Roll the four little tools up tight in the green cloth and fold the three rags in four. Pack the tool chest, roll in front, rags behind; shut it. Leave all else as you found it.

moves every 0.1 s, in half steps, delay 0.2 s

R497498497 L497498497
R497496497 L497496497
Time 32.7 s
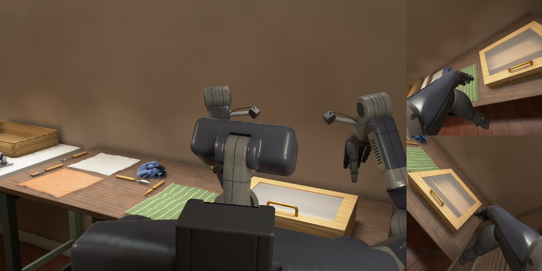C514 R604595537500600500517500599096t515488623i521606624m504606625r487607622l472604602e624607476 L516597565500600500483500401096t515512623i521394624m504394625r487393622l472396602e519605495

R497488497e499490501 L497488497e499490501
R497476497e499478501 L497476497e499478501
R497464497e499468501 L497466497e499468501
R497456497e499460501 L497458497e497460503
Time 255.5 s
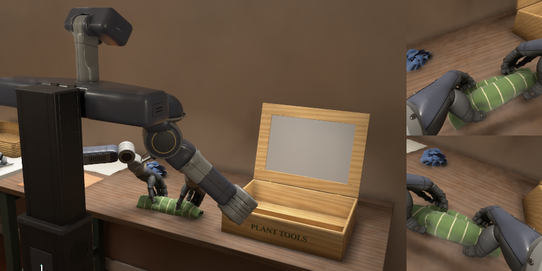C514 R481666634461592506545514588068t515506625i521588625m504588625r488589621l473589609e524622537 L455666647528592472456486411068t515495624i521412626m504412625r488411622l473411609e351623626

R500498500 L500500500501500499500
R502496504503500497500 L502500504503500497500
R503496506506500497500 L502498507506500497500
R504496507507500498500 L503498508506500497500
R506496508506500497500e504496501 L505498510506500497500
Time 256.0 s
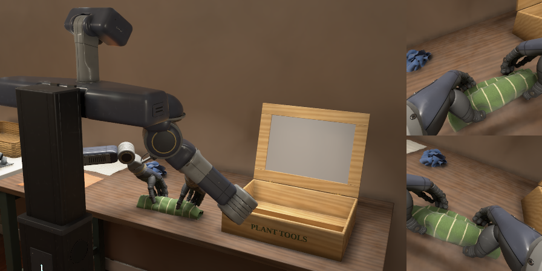C514 R481665635462592507545512588068t515506625i521588625m504588625r488589621l473589609e524622537 L456666648529592473456488411068t515495624i521412626m504412625r488411622l473411609e351624626

R506496511506500497500e504494507 L505498513506500497500
R505496513 L505496513504500498500
R507496512 L506494511
R507496512501500499500 L506494511
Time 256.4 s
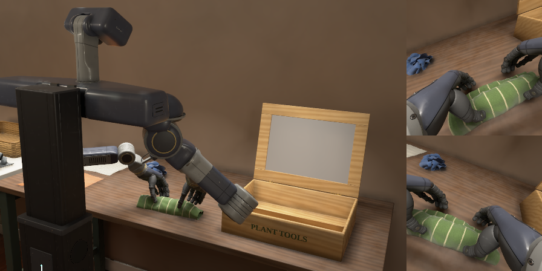C514 R482665638463592511545508589068t515506625i521588625m504588625r488589621l473589609e525622538 L457666651531592477455492411068t515495624i521412626m504412625r488411622l473411609e351624626

R505496513 L505496513
R505496513 L505496513
R506496511 L506496511
R506496511 L507496512t499500500e508490515
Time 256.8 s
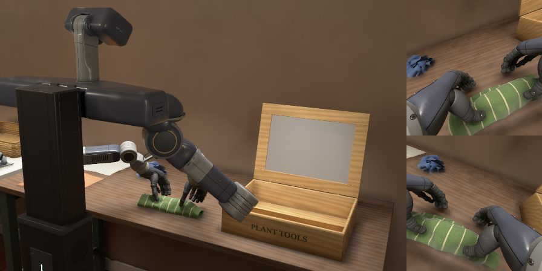C514 R484664640464593511545507589068t515506625i521588625m504588625r488589621l473589609e525621540 L458665653530592477455493411068t515495624i521412626m504412625r488411622l473411609e353623627

R506496511 L506496514
R506496511 L505498513
R505496513 L506498511
R505498513 L506498511
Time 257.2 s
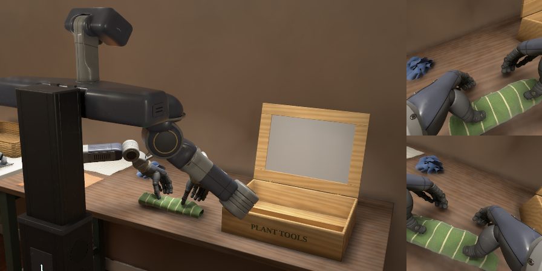C514 R486664644464593511545507589068t515506625i521588625m504588625r488589621l473589609e526620542 L460664657530592477455493411068t515495624i521412626m504412625r488411622l473411609e354621630

R507500512 L505498513
R507498512 L505498513
R506498511 L506498511
R506500511 L506500511
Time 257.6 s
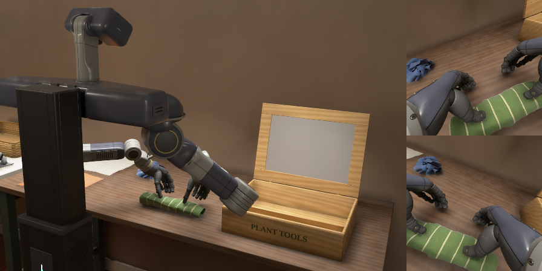C514 R487663647464593511545507589068t515506625i521588625m504588625r488589621l473589609e526619545 L461664660530592477455493411068t515495624i521412626m504412625r488411622l473411609e356620632

R506500511 L506500511
R505500513e505490515 L505500513
R505500513 L505500513
R507502512 L505502513
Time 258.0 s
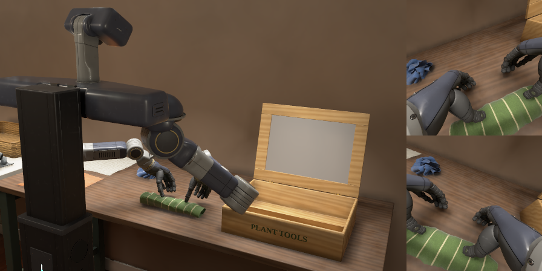C514 R489663650464593511545507589068t515506625i521588625m504588625r488589621l473589609e526619547 L463664663530592477455493411068t515495624i521412626m504412625r488411622l473411609e358620633

R506502511 L506502511
R506502511 L506502511
R506502511 L505502513e510490510
R505502510 L505502510e507490510
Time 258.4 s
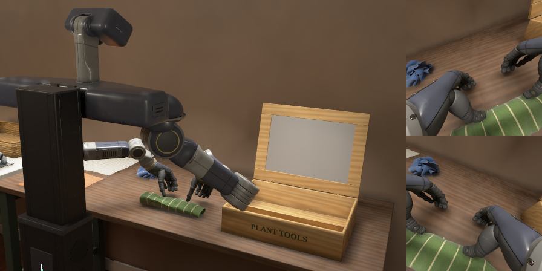C514 R490664653464593511545507589068t515506625i521588625m504588625r488589621l473589609e527617549 L464665666531592477455493411068t515495624i521412626m504412625r488411622l473411609e359619634

R503502508 L506502508
R503502506 L503502506
R503500503 L502500504
hold
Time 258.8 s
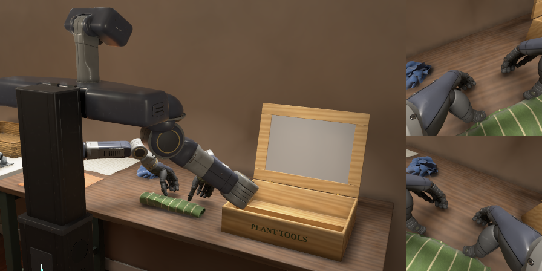C514 R491665655464593511545507589068t515506625i521588625m504588625r488589621l473589609e526616551 L466666668531592477455493411068t515495624i521412626m504412625r488411622l473411609e361617636

L499498499
R499498499
hold
R500496500 L500496497
R501486499503500500500 L499486499501500499500
R501472499504500498500 L499472501506500497500
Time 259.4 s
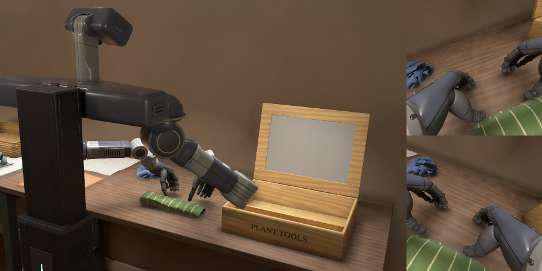C514 R492665656464593511545507589068t515506625i521588625m504588625r488589621l473589609e526616552 L466666669530592477455493411068t515495624i521412626m504412625r488411622l473411609e361617636

R504458498506500497500 L494458503508500497500
R507452496507498496500e514482497 L492450503508502497500
R508454488507490493500e521476492 L487452502508508500500
R511460483503482491500 L480458498509516503500
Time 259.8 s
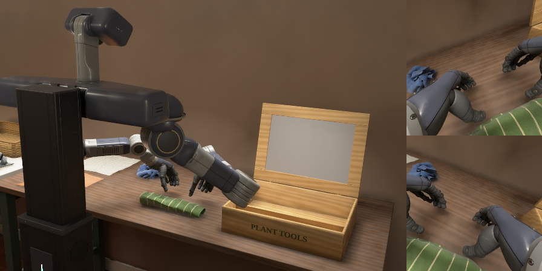C514 R493658656465593514545503589068t515506625i521588625m504588625r488589621l473589609e527615551 L465659670532593481455497411068t515495624i521412626m504412625r488411622l473411609e360617636

R513470477501478490500 L473468497509522505500e471466514
R515476473500474489500 L467474497507526507500
R513478471498472490500 L465476497506528508500
R515478473498472490500 L464478494506528508500
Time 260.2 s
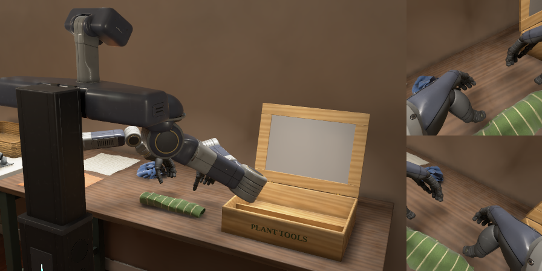C514 R495651652470595512533498594068t515506625i521588625m504588625r488589621l473589609e532610548 L460651670528595483444502417068t515495624i521412626m504412625r488411622l473411609e355611639

R515478470498472490500 L464478494509528508500
R515478470497472489500 L466478493509528508500
R515478470497474489500 L467478494506528508500
R513478471498474490500e515470487 L466480495506526508500
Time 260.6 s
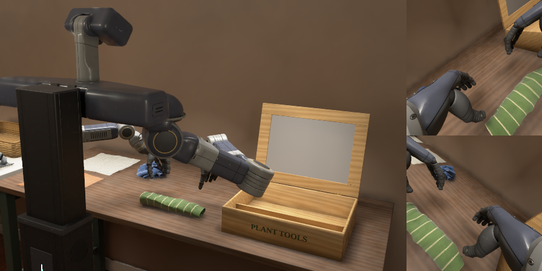C514 R499646645476597505512498599068t515506625i521588625m504588625r488589621l473589609e537604544 L453646669518597484428502431068t515495624i521412626m504412625r488411622l473411609e348605640

R513480474498476490500e514472488 L469480495507524507500
R511482477500478492500e508480491 L473482494506522505500
R508486483500484494500 L479486496504516504500
R505492489498490496500 L486490498504510504500
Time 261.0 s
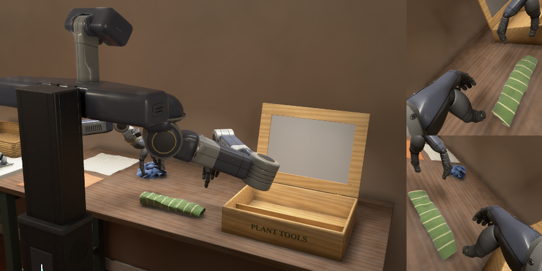C514 R502643640482598500495499600068t515506625i521588625m504588625r488589621l473589609e540597540 L446643669511598486417501444068t515495624i521412626m504412625r488411622l473411609e343600640

R503496491500494497500 L493496499501506501500
hold
R499498499500500500500
L500498497
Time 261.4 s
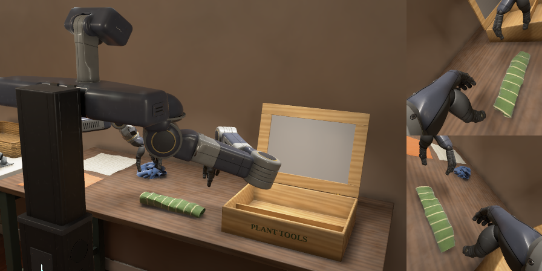C514 R503641637486599498486500599068t515506625i521588625m504588625r488589621l473589609e541596539 L443641669507599488412501452068t515495624i521412626m504412625r488411622l473411609e341598640

hold
hold
B500502500
B501506500
B501513500
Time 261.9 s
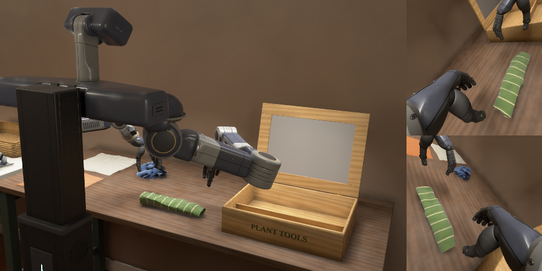C514 R503640638486599498486500599068t515506625i521588625m504588625r488589621l473589609e541596539 L443641668507599488412501452068t515495624i521412626m504412625r488411622l473411609e341598640

B501521500
L493500502500500500500 B502529500
B503535500
B503541500
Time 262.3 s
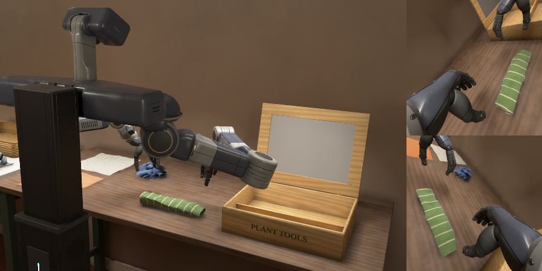C514 R500641640486599498486500599068t515506625i521588625m504588625r488589621l473589609e536596542 L439641671507599488412500453068t515495624i521412626m504412625r488411622l473411609e337598642

B503547500
B504552500
B505556500
B505560501
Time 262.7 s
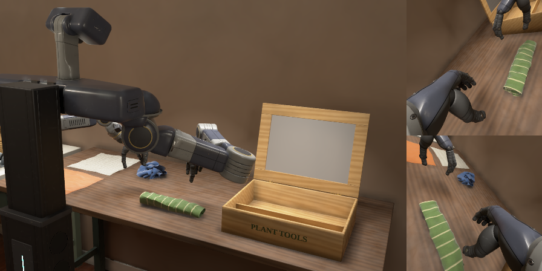C514 R484641649486599498486500599068t515506625i521588625m504588625r488589621l473589609e521596551 L424641680507599488412500452068t515495624i521412626m504412625r488411622l473411609e322597652

R497500500 B505564501
B505567500
B505568500
B505569500
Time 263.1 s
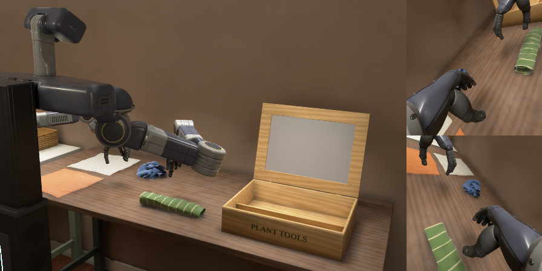C514 R465641661486599498486500599068t515506625i521588625m504588625r488589621l473589609e499596565 L404641692507599488412500452068t515495624i521412626m504412625r488411622l473411609e299597665

B505570500
B505570500
B505569500
B506567500
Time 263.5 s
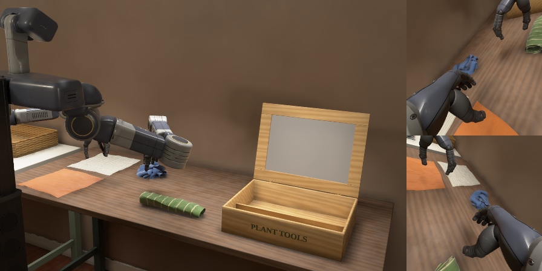C514 R435641679486599498486500599068t515506625i521588625m504588625r488589621l473589609e473596580 L375641709507599488412500452068t515495624i521412626m504412625r488411622l473411609e273597681

B505565500
B505562500
B504558500
B504553500
